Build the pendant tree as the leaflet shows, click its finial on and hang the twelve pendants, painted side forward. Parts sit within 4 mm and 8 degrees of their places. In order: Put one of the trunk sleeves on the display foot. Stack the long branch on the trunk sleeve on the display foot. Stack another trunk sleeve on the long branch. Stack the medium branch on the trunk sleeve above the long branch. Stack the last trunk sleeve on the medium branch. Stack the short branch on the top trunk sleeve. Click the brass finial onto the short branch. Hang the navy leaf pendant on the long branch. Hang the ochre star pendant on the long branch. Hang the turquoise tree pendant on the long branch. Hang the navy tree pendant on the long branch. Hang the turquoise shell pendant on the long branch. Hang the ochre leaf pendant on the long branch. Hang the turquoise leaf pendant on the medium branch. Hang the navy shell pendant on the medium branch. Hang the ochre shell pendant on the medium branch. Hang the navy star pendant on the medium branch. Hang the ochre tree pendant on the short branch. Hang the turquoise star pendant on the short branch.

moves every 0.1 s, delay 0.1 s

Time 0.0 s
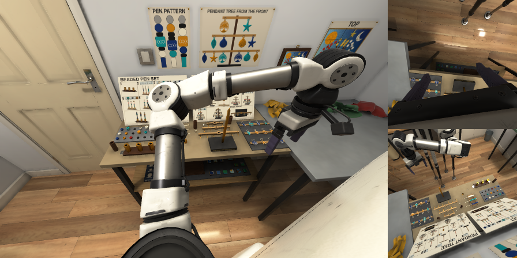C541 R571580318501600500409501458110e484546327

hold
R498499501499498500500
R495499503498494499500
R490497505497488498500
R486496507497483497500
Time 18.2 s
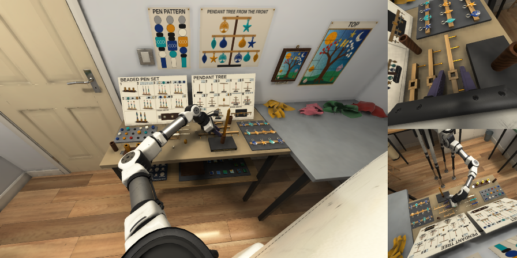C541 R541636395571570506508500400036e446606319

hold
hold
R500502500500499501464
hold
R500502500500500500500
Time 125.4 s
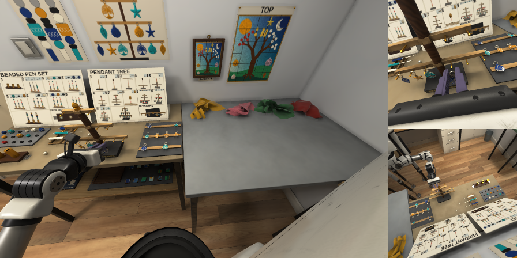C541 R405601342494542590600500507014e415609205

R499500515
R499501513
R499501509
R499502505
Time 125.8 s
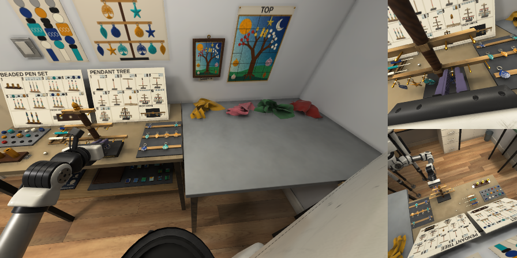C541 R405601347493542590600500508014e413609209

hold
hold
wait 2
R500500500500500500510
hold
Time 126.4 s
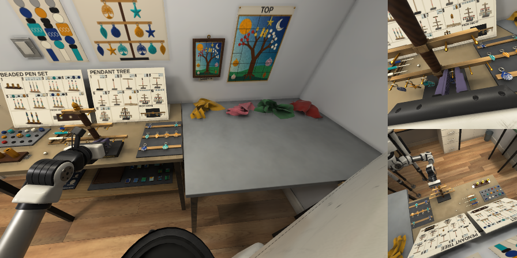C541 R405601348493542590600500508014e412609211

hold
hold
hold
hold
hold
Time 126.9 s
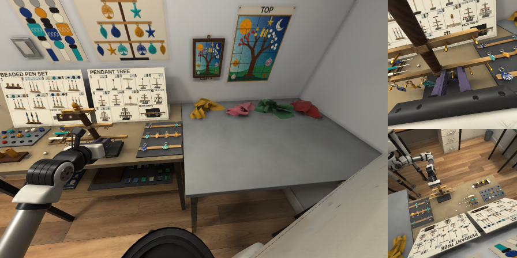C541 R405601348493542590600500508024e412609211

hold
hold
R501499494
R502499487499500500500
R505501483496500500500
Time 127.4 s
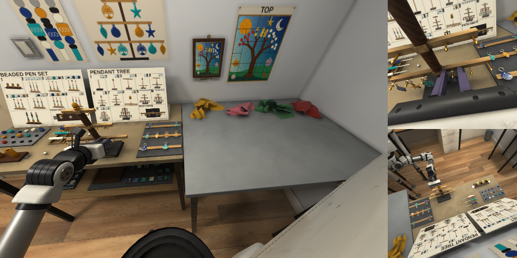C541 R405601347493542590600500508024e413609210

R510503482491500499500
R516505485486500499500
R520507489482500498500
R524508494481501498500
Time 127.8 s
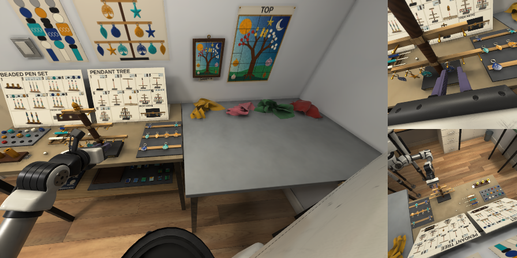C541 R410603340493555583600500508024e411600207

R526507497481500498500
R528506499481500499500
R531506502481500499500
R533506505480500498500
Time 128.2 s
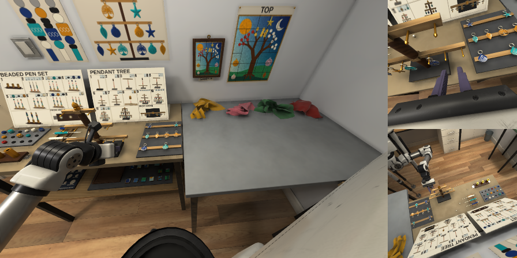C541 R421606339494575565600500508024e405583217

R535505508480500498500
R537504511481500498500
R538504514481500498500
R537504516481500499500
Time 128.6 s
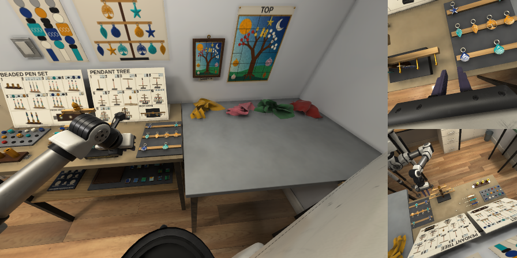C541 R436608342497591542600500508024e402568239

R535504517481500499500
R534504518481500498500
R533503518481500498500
R531503518481500498500
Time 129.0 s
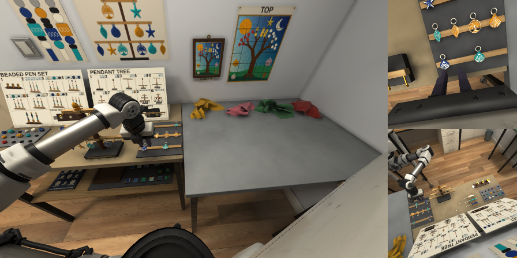C541 R451609350499599515600500508024e407559266

R528503517482500498500
R525504515482500498500
R521504513482500499500
R516504509483501499500
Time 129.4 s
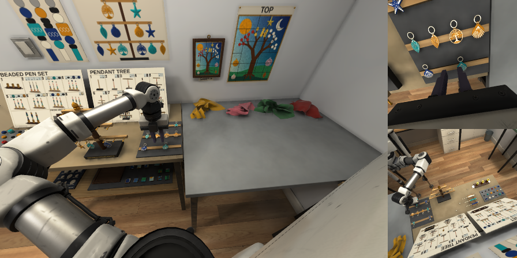C541 R463611356501599488600500508024e416557288

R511503506486501499500
R506503504491500499500
R503502502494500499500
R501501501
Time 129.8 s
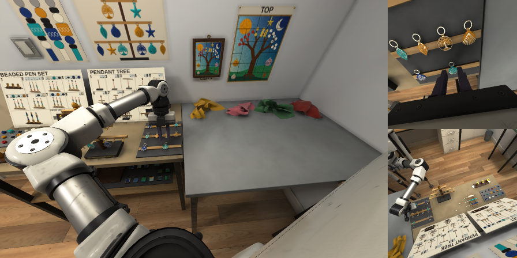C541 R467612358502596471600500508024e422559297

hold
hold
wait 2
R500504500
R500508500
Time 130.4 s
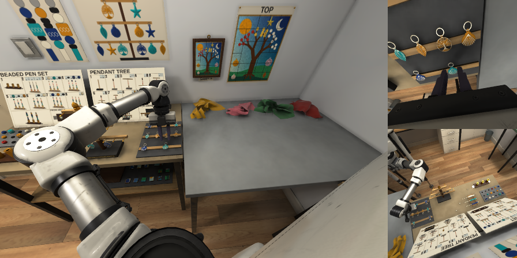C541 R467612359502595469600500507024e422559298

R499514500500499500500
R499516500
R499514500
R499510500
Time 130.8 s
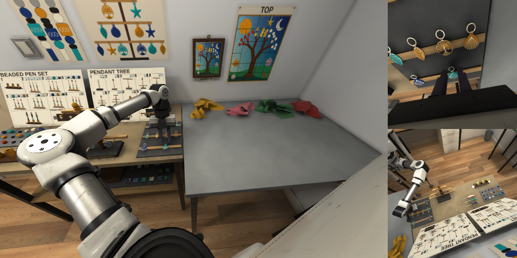C541 R467617359503595469600500508024e421561298

hold
hold
hold
R500500500500500500476
hold
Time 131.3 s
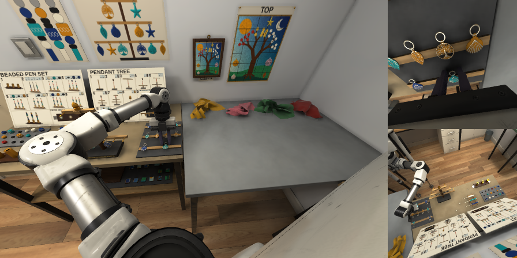C541 R466620359503595469600500508024e421562298

hold
hold
hold
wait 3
R500493500
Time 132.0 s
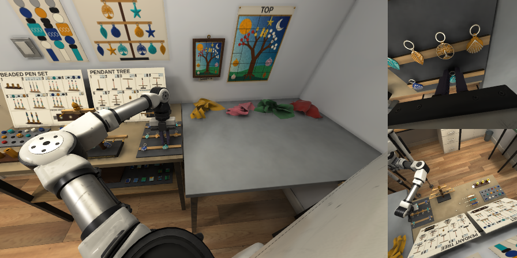C541 R466620359503595469600500508014e421562298

R499486500501500500500
R495481497506500501500
R490480494511500501500
R484482490516500501500
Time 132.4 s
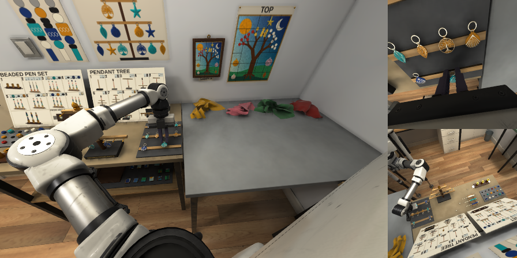C541 R465614358502597474600500508014e420560295

R479487488518500501500
R475491486519500502500
R474493485518500502500
R473495484518500501500
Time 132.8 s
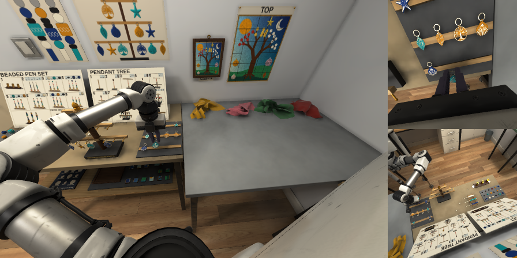C541 R455608352499600504600500508014e409556272

R471496484519500501500e483514441
R470497484519500502500e486519440
R470498485519500502500
R470498486519500502500
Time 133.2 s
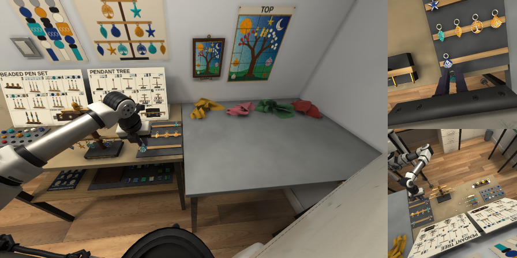C541 R442607346497595531600500508014e403563247

R470498487519500501500
R472498489519500501500
R473498491519500502500
R475498493519500502500
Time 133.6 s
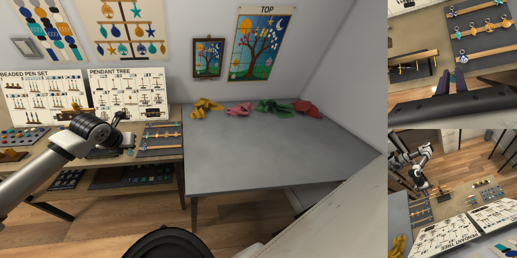C541 R430606341496583556600500508014e403575225

R477497495519501502500
R480496497519501501500
R482495499519500501500
R484494501518499502500
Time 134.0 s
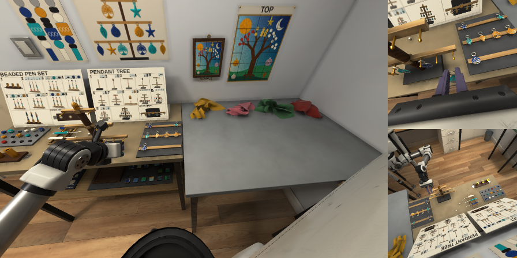C541 R421604339495565576600500507014e409592209

R486493502517500502500
R489493502515500501500
R492495502512500501500
R495496502509500501500
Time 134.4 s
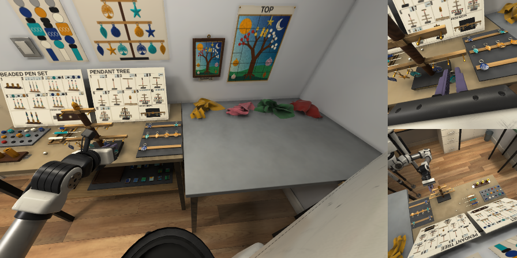C541 R416601340493548587600500508014e413603204

R497498502505500500500
R498499501502500500500
hold
hold
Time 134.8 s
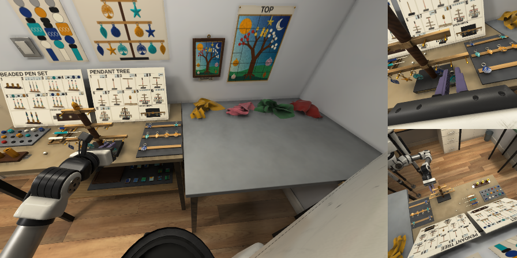C541 R415601341493543590600500507014e415608203

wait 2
R500500503
R500500507
R499500511
R499500514
R499500514
